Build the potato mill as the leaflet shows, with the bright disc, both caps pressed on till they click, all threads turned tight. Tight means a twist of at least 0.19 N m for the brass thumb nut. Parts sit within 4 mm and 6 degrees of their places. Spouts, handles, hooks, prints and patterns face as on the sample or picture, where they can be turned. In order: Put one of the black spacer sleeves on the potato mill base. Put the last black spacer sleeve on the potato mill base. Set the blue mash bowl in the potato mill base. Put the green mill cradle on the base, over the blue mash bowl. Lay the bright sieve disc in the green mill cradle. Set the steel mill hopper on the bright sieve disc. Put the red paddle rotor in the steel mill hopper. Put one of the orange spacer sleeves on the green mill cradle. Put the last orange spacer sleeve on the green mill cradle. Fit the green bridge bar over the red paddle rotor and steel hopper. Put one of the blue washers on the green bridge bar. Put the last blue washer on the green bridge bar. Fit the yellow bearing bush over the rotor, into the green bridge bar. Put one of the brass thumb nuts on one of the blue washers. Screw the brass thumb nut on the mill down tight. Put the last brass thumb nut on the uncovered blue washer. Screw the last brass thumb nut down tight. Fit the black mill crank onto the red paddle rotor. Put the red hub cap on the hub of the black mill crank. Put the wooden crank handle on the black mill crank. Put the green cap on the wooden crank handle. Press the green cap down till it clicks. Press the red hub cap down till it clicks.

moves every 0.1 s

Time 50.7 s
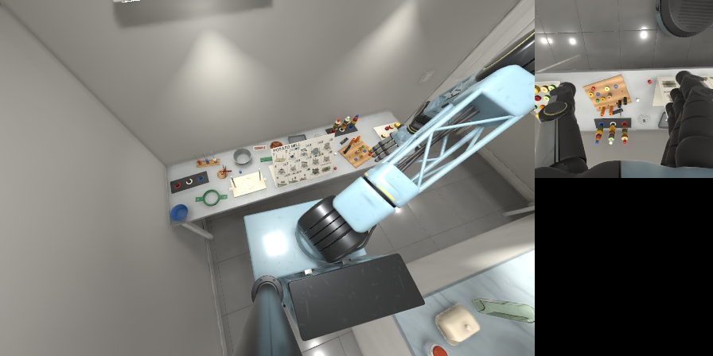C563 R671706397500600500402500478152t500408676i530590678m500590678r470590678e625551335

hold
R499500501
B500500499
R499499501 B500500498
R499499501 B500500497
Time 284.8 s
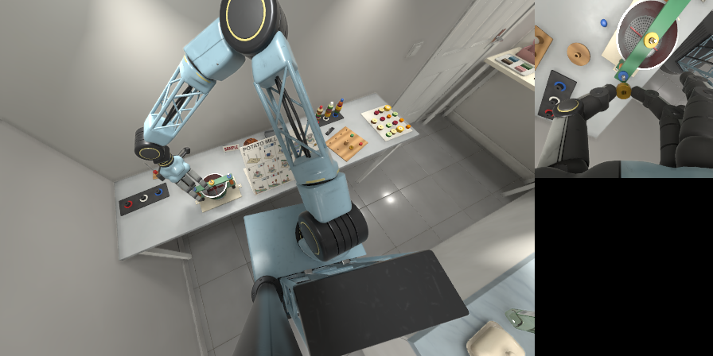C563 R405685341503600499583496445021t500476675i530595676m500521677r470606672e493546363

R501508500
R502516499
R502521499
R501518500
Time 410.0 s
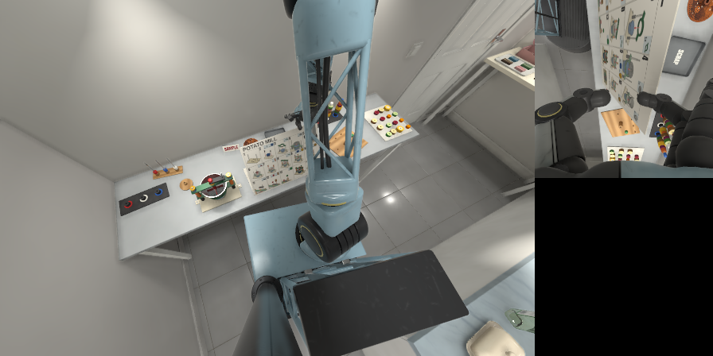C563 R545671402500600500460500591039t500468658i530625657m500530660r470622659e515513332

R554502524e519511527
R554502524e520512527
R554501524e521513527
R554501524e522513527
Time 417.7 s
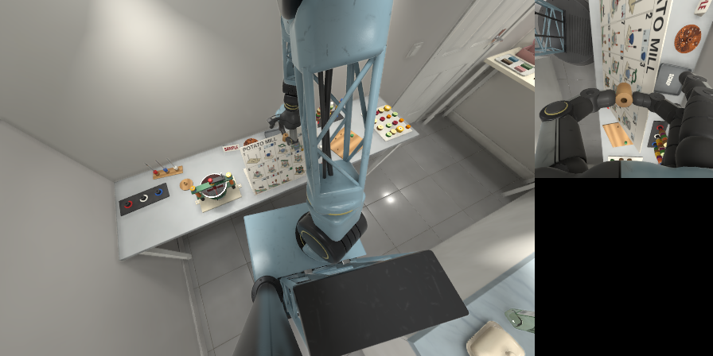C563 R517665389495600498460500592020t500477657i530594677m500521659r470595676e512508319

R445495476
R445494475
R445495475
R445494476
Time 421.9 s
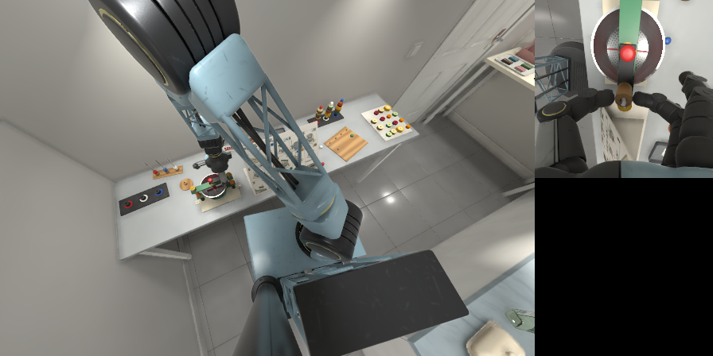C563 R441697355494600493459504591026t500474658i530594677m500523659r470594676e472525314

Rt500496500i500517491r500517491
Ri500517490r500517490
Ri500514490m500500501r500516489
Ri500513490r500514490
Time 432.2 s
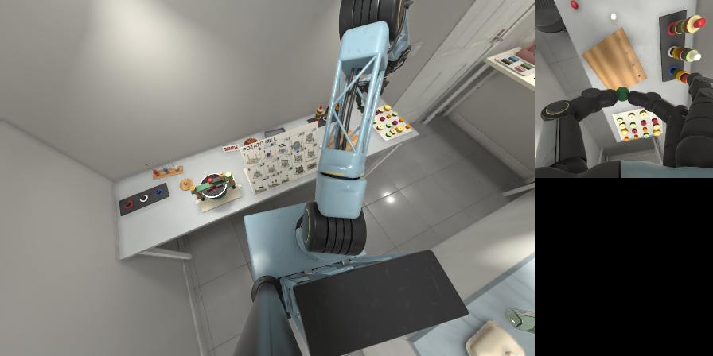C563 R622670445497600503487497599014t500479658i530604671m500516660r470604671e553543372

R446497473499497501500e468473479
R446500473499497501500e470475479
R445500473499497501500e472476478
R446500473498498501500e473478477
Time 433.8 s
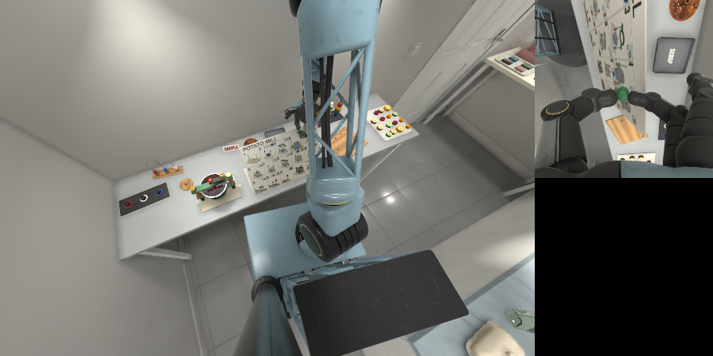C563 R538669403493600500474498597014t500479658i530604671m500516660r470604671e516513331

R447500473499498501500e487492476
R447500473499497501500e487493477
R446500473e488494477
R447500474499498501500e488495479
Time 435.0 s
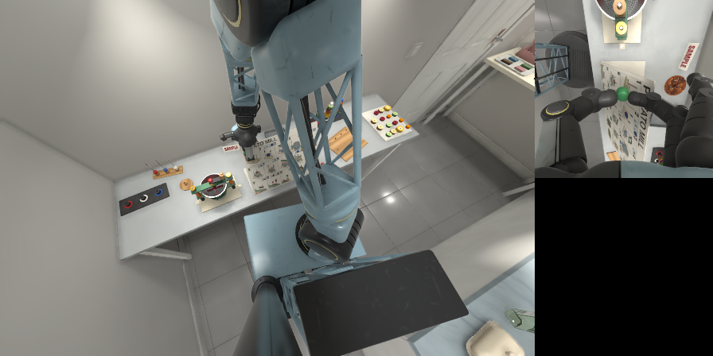C563 R470670370490599497464499593014t500479658i530604671m500516660r470604671e499508307

R447505474e479505487
R449510475500498501500e474508490
R451516475499497501500e472512495
R461520481
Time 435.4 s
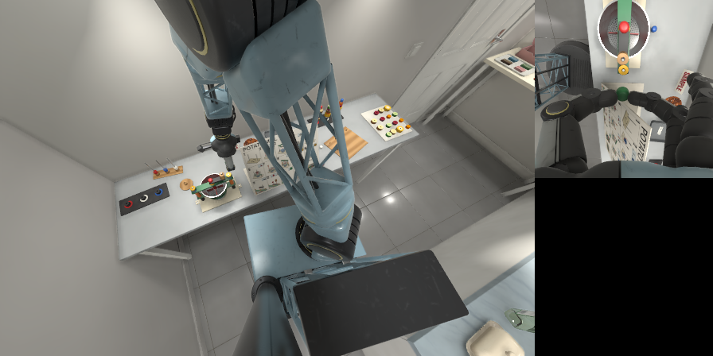C563 R450674360490599497461499592014t500479658i530604671m500516660r470604671e489511303

R477523488
R490518495500499501500
R498510499
R500502500
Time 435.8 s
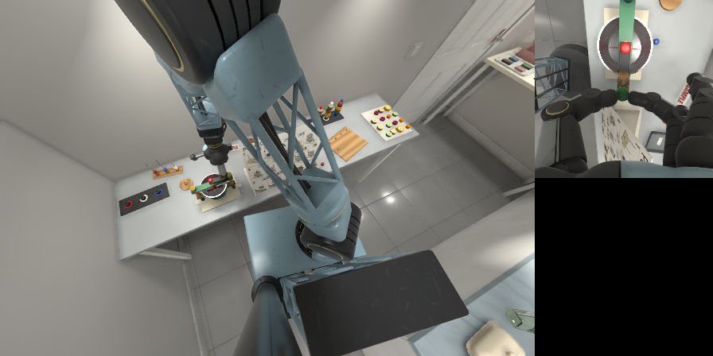C563 R443681356490599496460500591014t500479658i530604671m500516660r470604671e483515305

R501499500500500501500
hold
hold
R499509500
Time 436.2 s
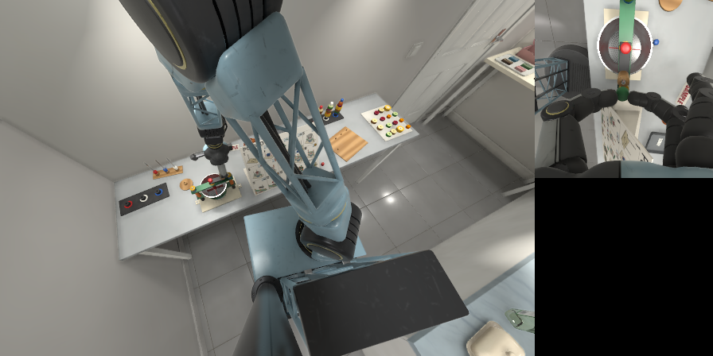C563 R443681356489599496460499591014t500479658i530604671m500516660r470604671e483515306

R497517500500500499500
R496520500
R497517500
R500513499
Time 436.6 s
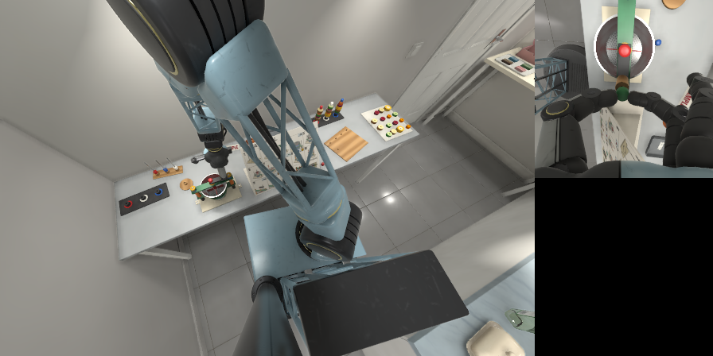C563 R442688356490599496460500591014t500479658i530604671m500516660r470604671e479519309

R500511499
R499507499
hold
R501500500
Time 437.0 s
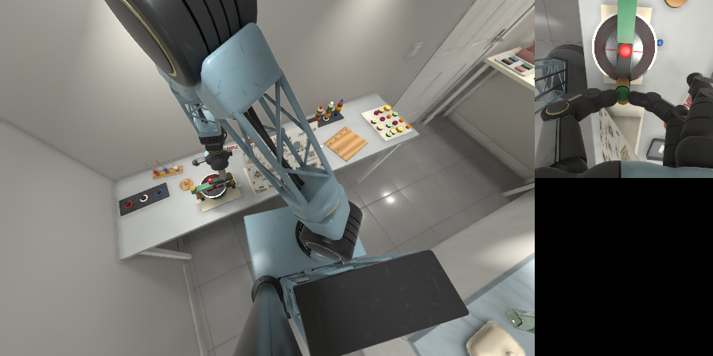C563 R441691356490599496460500591014t500479658i530604671m500516660r470604671e477520311

hold
hold
Rt500503499m500496499
Rt500501500m500499500
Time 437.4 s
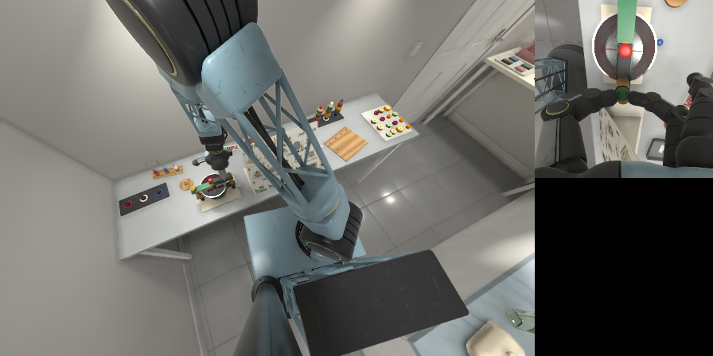C563 R441691356490599496460500591014t500479658i530604671m500516660r470604671e477520312

Rt500499500m500501500
hold
Rt500498500
Rm500501500
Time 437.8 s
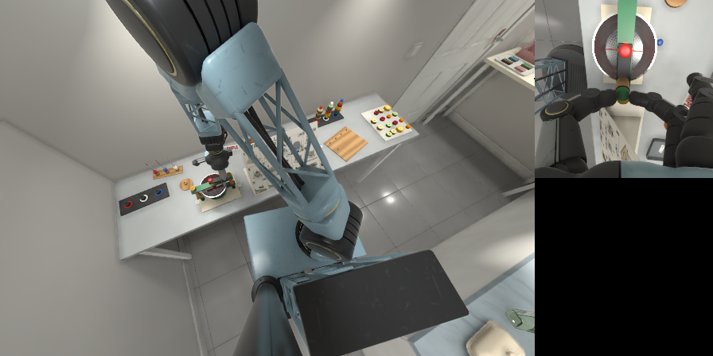C563 R441691356490599496460500591016t500477658i530604671m500517661r470604671e477520312

Rt500497500m500503500
hold
Rt500499500i500507496m500503500r500507496
Rt500501500i500513492r500513492
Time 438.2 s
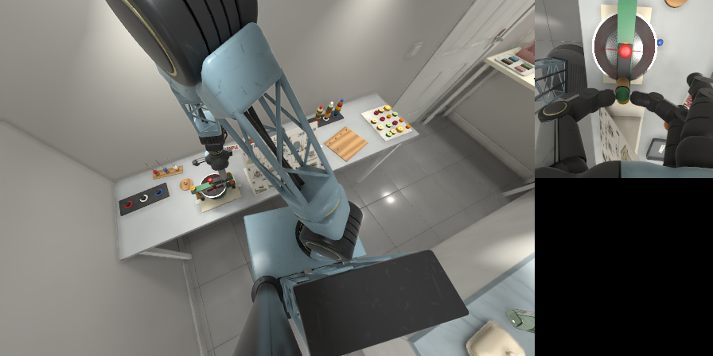C563 R441691356490599496460500591021t500475658i530605671m500520661r470605671e477520312

R501499500i500516489r500516489
R503494501499500503500i500513490r500513490
R505489501498500506500i500509493r500509493
R505490501498500505500
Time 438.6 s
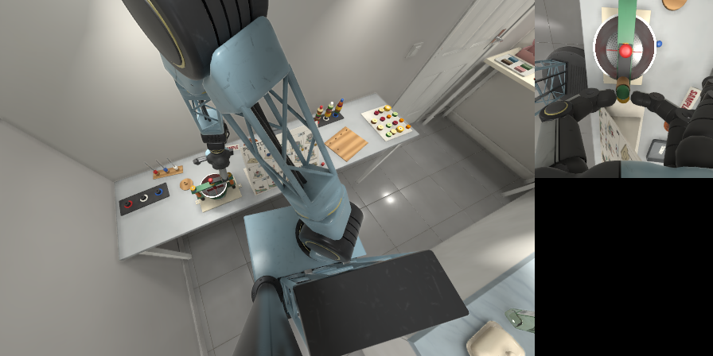C563 R442689356486599495460499591021t500476658i530622659m500521661r470621660e482518314

Ri500503498m500500499r500503498
R499500499r500501499
hold
Ri500501499
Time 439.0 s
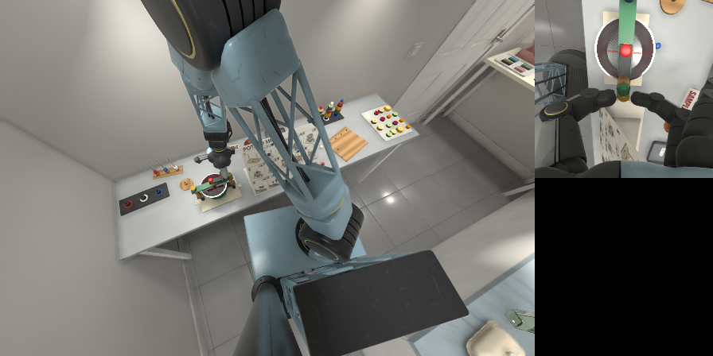C563 R443688356484599494459499591021t500476658i530623658m500521660r470623658e484518314

Rr500503498
Rt500502500m500499500r500503497
Rt500505500m500495500
Rt500505500r500501499
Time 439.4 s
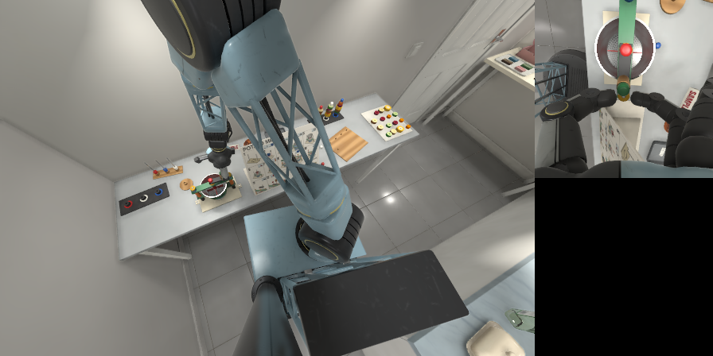C563 R443688356484599494459499591020t500477658i530623659m500520660r470624657e483518314

Rt500505500m500495500
Rt500504500m500495500
Rt500503500m500495500
Rt500503500m500495500
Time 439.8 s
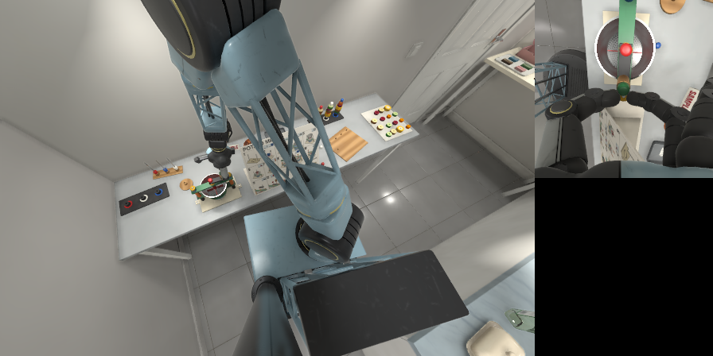C563 R443688356484599494459499591008t500482658i530623659m500514660r470625657e483518314

Rt500504499m500495500
Rt500504499m500495500
Rt500504499
Rt500504500
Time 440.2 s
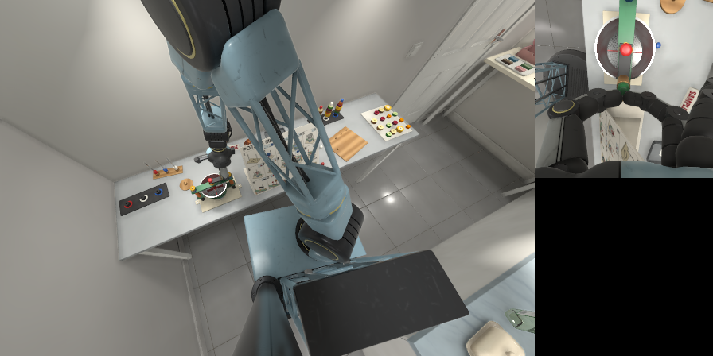C563 R443688356484599494459499591000t500486658i530623659m500508660r470625657e483518314

R500503500t500504500
R499506500t500499500
R499509499t500501499i500499500m500496498r500497503
R498509499i500497502r500493506
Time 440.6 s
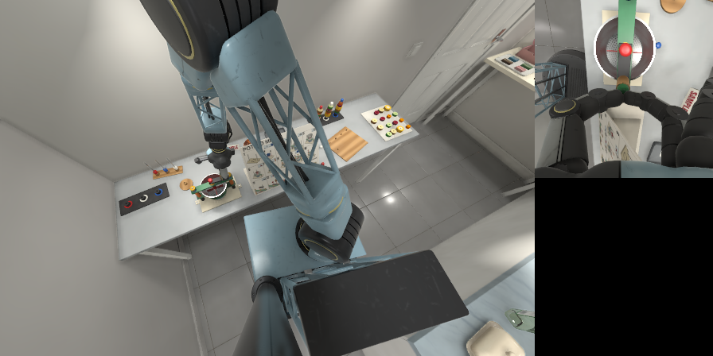C563 R442690356484599494460499591000t500487658i530622659m500508660r470625657e482519316

R498509498t500508495i500497503m500486492
R498509499t500514491i500498502m500477484r500494505
R498511499t500518489i500497502m500472479r500492506
R498513499t500517490i500494505m500472480r500492506
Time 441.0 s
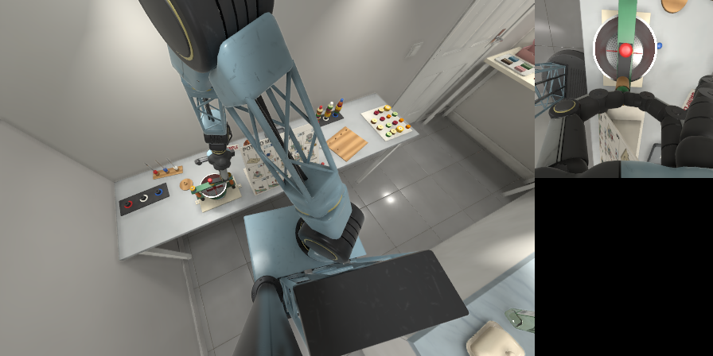C563 R442692356484599494459499591000t500489654i530617664m500506657r470617664e481520318

R498512499i500493505m500473482r500492506
R498511499499500500500t500516492m500473483r500492505
Ri500497502r500493505
Ri500496502
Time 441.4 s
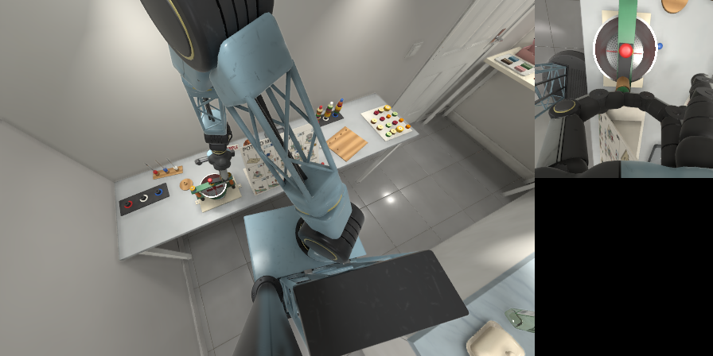C563 R441692356484598493460500591000t500490654i530609669m500506656r470607671e481520318

Ri500496502r500496502
Ri500496502r500501499
R498512499i500495503
R497513499i500494503r500499501
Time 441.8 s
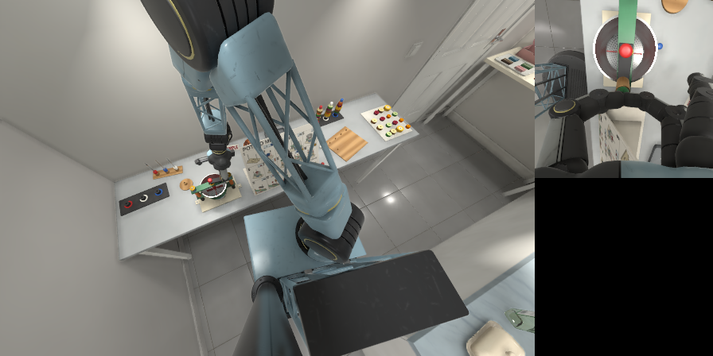C563 R441692356484598493460500591000t500490654i530604672m500506656r470605672e481520319

R497514499r500496502
R497515499r500497502
Ri500496501r500501499e491508507
Ri500496502r500499500
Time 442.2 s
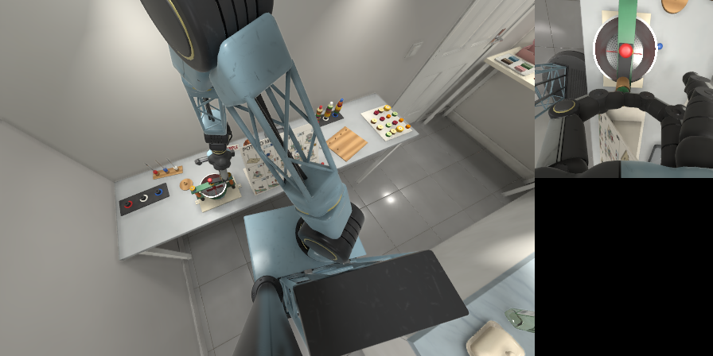C563 R441692356484598493460500591000t500489654i530598675m500506656r470603673e480521318

Ri500496502r500499500
Rr500497501
Rr500496502
Rr500496502
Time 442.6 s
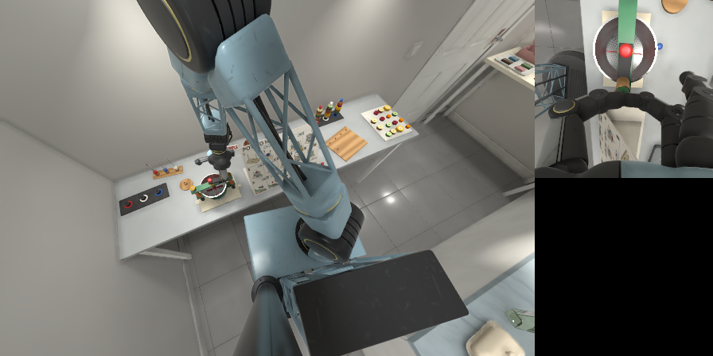C563 R441692356484598493460500591000t500489654i530595677m500506656r470600674e480521318

R498513499r500496502
R498508499
R499504499r500498501
R500500499r500498501
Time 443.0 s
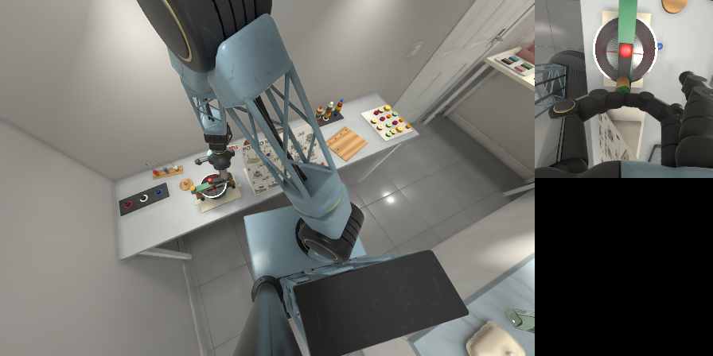C563 R442691356484598493460500591000t500489654i530595677m500506656r470597676e481520317

R500498500
hold
Rt500516490m500473481
hold
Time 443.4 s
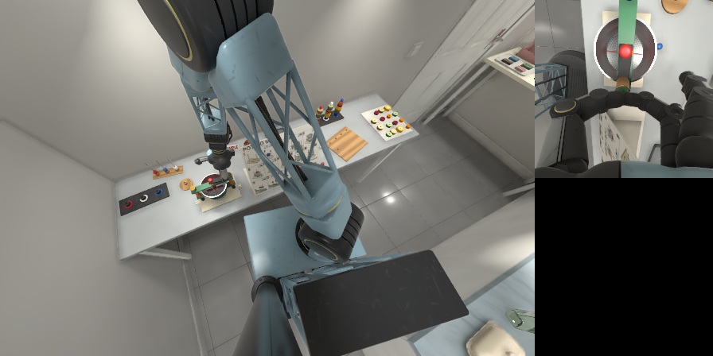C563 R442691356484598493460500591000t500489656i530595677m500505658r470596676e481520317

hold
R500497500
R500494500t500510493i500507496m500482487r500506497
R500493499t500496500i500517491m500501497r500516491
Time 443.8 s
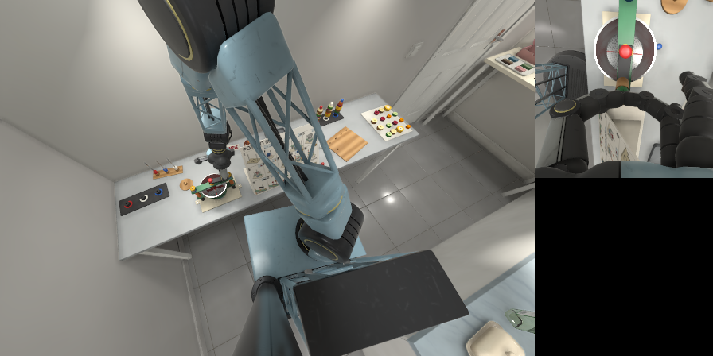C563 R442690356484598493460500591000t500489656i530595676m500505658r470596676e482519316

R500494499t500485502i500528482m500517501r500526483
R500496500t500483503i500523484m500520502r500522485
Ri500513490r500514489
Rt500492501i500506495r500507494
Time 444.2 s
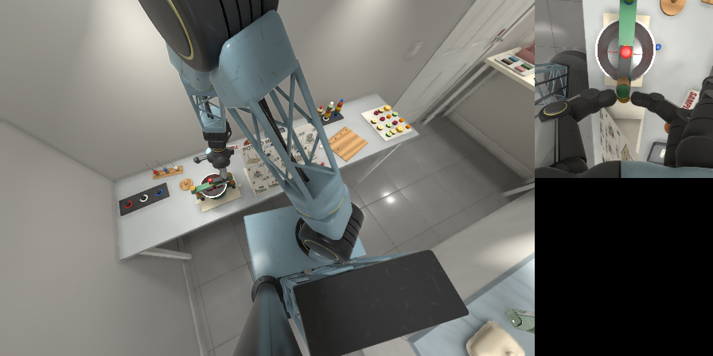C563 R442688356484598493459500591024t500475658i530622659m500522660r470622659e483518315

Rt500497500
Rr500504496
R501501500
R500506499502500497500r500503497
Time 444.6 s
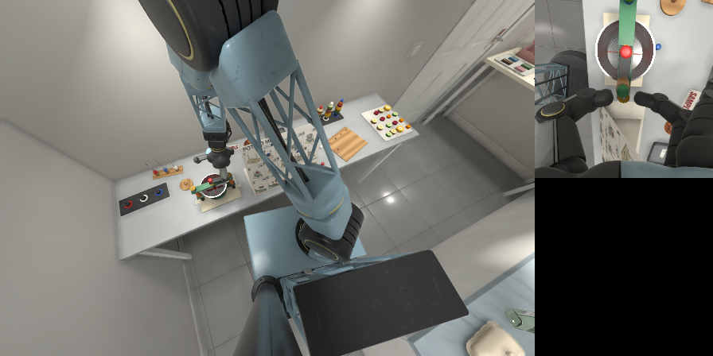C563 R442688356484599493460500591030t500472658i530625657m500525660r470622659e483518315

R500510499503500495500r500504496
R498509499502500495500
hold
R501500501r500503497
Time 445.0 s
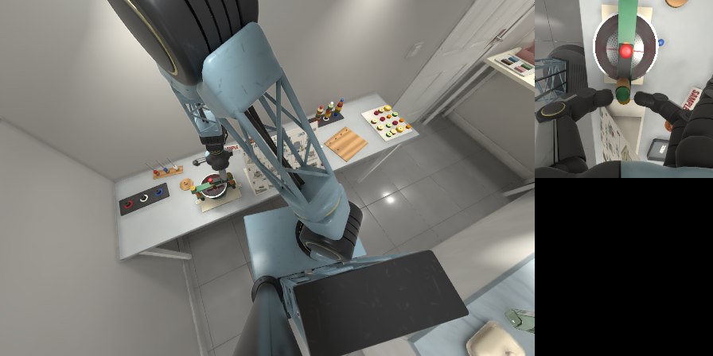C563 R442691356490599495460500592030t500472658i530625657m500525660r470622659e477520312

hold
hold
Rr500503497
Rt500502500m500498500
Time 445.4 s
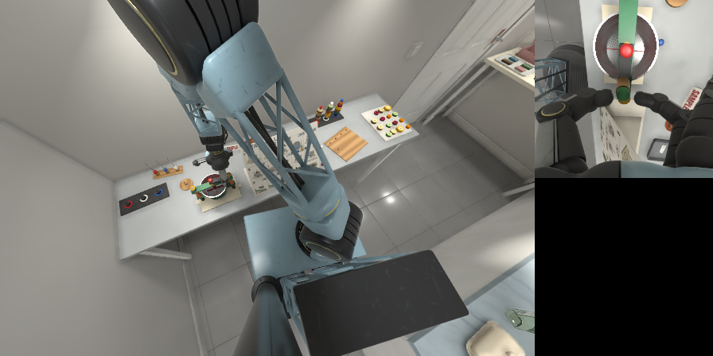C563 R442691356490599495460500592030t500472658i530625657m500525660r470621660e477520312

Rt500505500m500495500
hold
Rt500504500m500495500
Rt500503500m500495500
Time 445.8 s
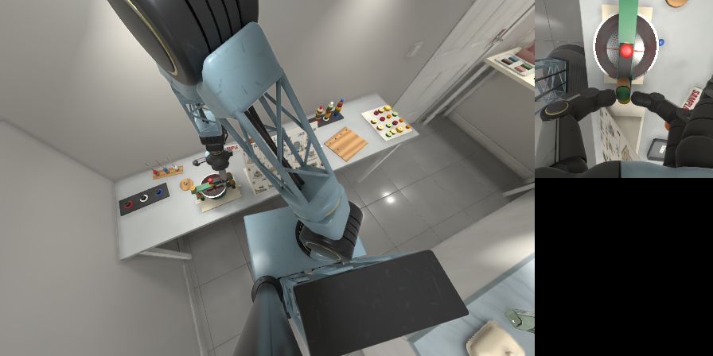C563 R442691356490599495460500591020t500476658i530625657m500520660r470621661e477520312

Rt500503500m500495500
Rt500503499m500495500
Rt500504499m500495500
Rt500504499m500495500
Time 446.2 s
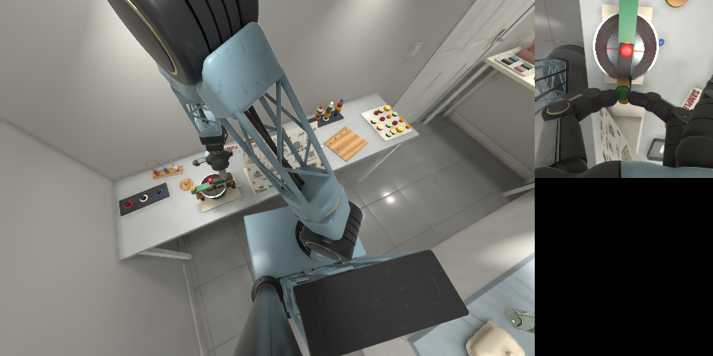C563 R442691356490599495460500591014t500479658i530625657m500516660r470621661e477520312

Rt500500499m500498499
Rt500502498i500498502m500496497r500502499
Rt500503497i500494505m500494496r500498502
Rt500505498i500491508m500493497r500494504
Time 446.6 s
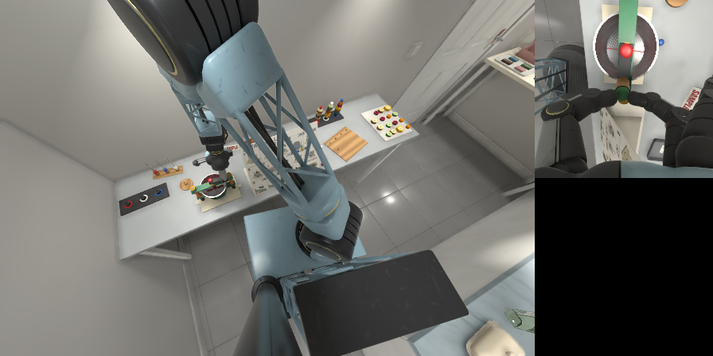C563 R442691356490599495460500591013t500479658i530621660m500515660r470620661e477520312

R499499500501499499500i500491507m500492497r500492506
R498498500502499497500t500506497i500492506m500492496r500492506
R497497499502498494500t500506497i500492506r500492505
R497496499503498493500i500492505r500492505
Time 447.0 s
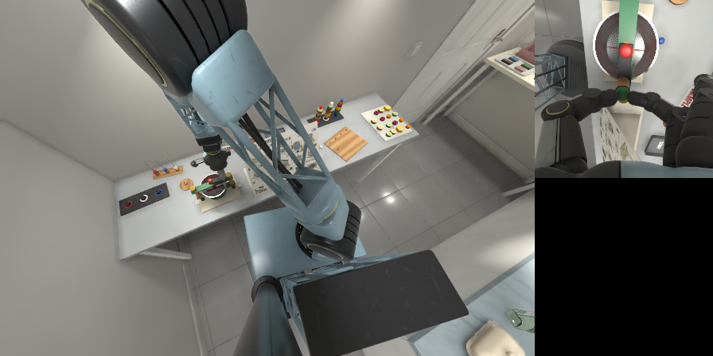C563 R441690356495600497458500591013t500479658i530612668m500515660r470610668e474521308

R498497500i500492505r500492505
Ri500495503r500492505
Ri500494503r500492505
hold
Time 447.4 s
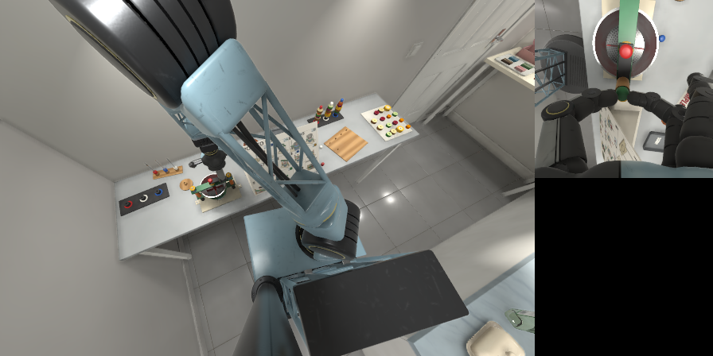C563 R441690356497600499457500590013t500479658i530603672m500515660r470601674e472522304

Ri500495503
R501501500499499502500i500495502
R503503501498500505500
R504503502498500505500
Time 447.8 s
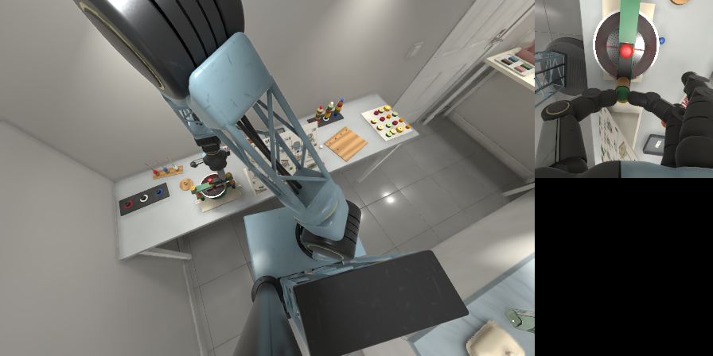C563 R441690356495600498457500590013t500479658i530598675m500515660r470599675e474521307

Ri500497501
R500500499499500501500
hold
hold
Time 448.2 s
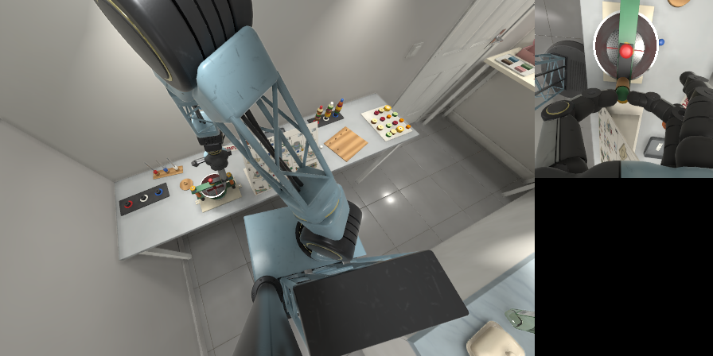C563 R441690356492600496457500590013t500479658i530595676m500515660r470599675e476521310

hold
R500500500t500503499m500496498
Rt500500501m500499500
Rt500499500m500501500
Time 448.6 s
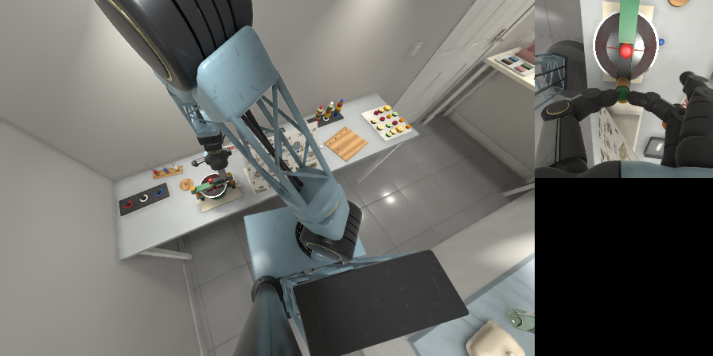C563 R441690356492600496457500590013t500478659i530595676m500515660r470599675e476521310

hold
Rt500498500m500502500
Rt500498500m500502500
Rt500495500i500502499m500506500r500502499
Rt500494500i500515492m500508500r500513492
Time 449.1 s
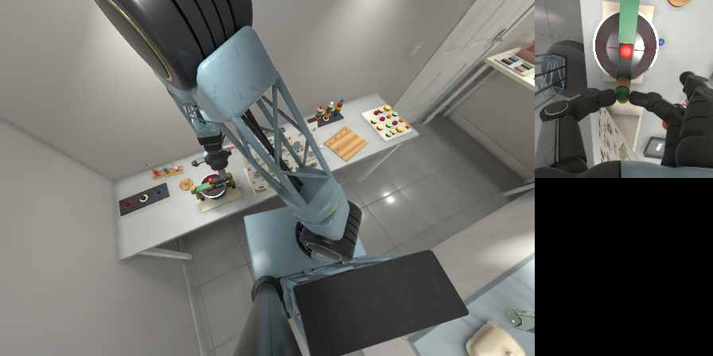C563 R441690356492600496457500590018t500476659i530595676m500518660r470599675e476521310

Rt500497500i500517491r500515491
Rt500499499i500516490r500515490
Ri500515489r500512491
Ri500513490r500509493
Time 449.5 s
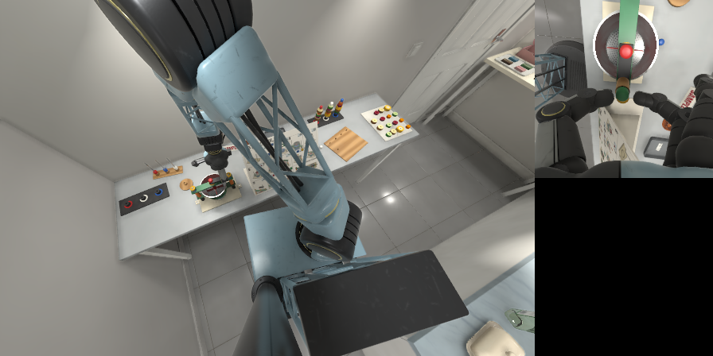C563 R441690356492600496457500590028t500473658i530614665m500524660r470615665e476521310

Ri500510492r500509493
Rr500506495
Ri500503498
Rr500502498
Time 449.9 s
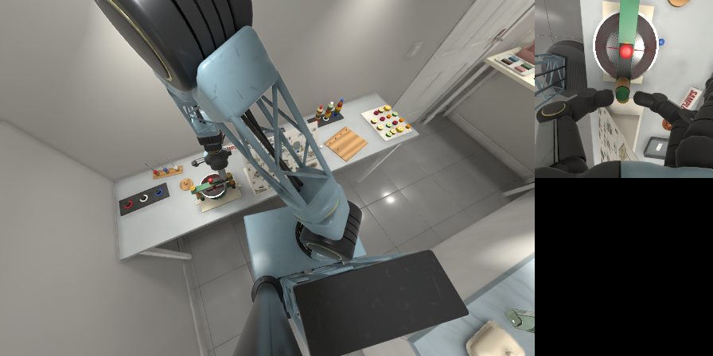C563 R441690356492600496457500590028t500473658i530623658m500525660r470623658e476521310

hold
R499500499
R491498496501500499500r500502498
R482497492501501497500
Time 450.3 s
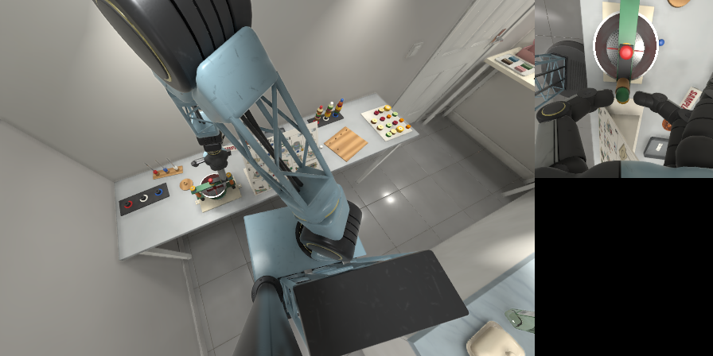C563 R440690355492600497457500590028t500473658i530625657m500525660r470622659e475521309

R470499487502502496500
R465504485503502495500
R471510488502501495500e469517474
R483515492502501496500
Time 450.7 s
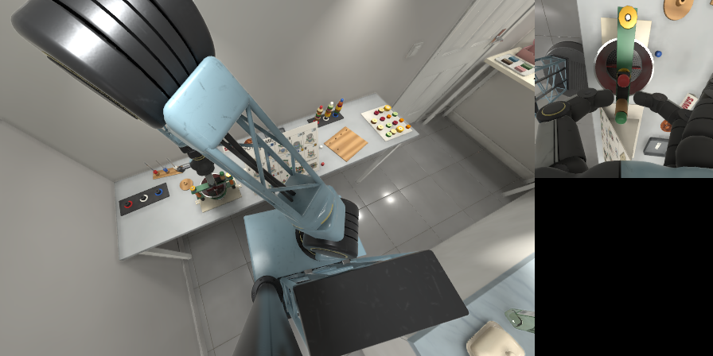C563 R429691351498600499459500591028t500473658i530625657m500525660r470622659e464526298

R494512497
R499505500
hold
hold
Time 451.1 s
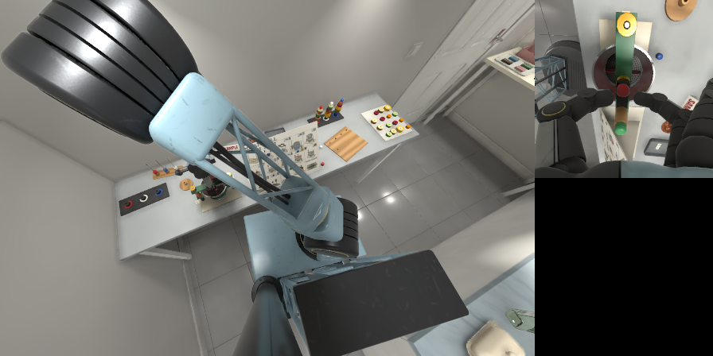C563 R427695350500600500460500592028t500473658i530625657m500525660r470622659e460528297

hold
Rt500503500m500496499r500502498
Rt500505500m500494499
Rm500495500
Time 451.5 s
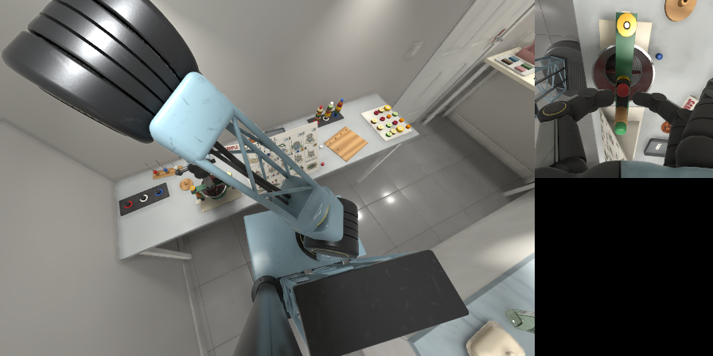C563 R427695350500600500460500592024t500475658i530625657m500522660r470622660e461528297

Rt500504500m500495500
Rt500503500m500495500
Rt500503500m500495500
Rt500503500m500495500
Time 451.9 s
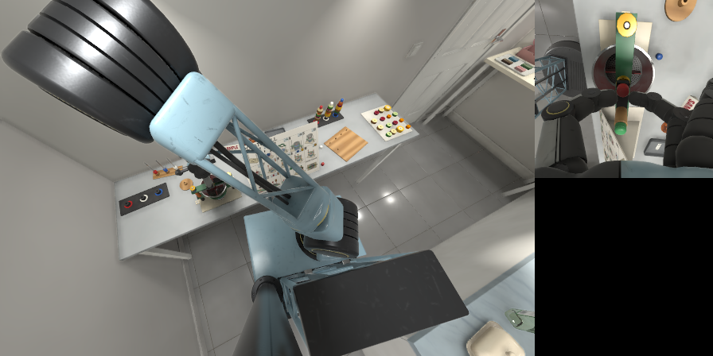C563 R427695350500600500460500592014t500479658i530625657m500516660r470622660e461528297

Rt500504500m500495500
Rt500504500m500495500
Rt500504500m500495500
Rt500504500m500495500
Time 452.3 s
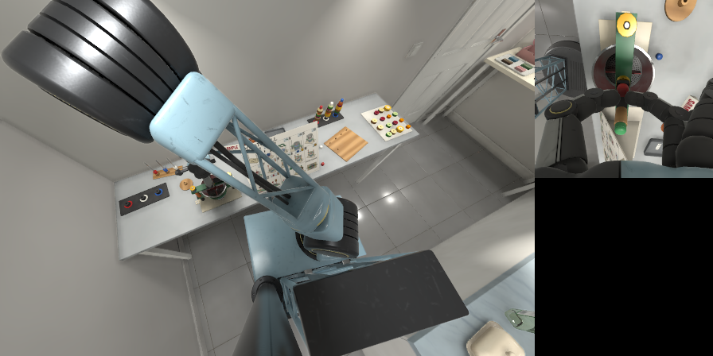C563 R427695350500600500460500592006t500482658i530625657m500511660r470622660e461528297

Rt500505500m500496500
Rt500505500
Rt500505499
R500502500t500505500
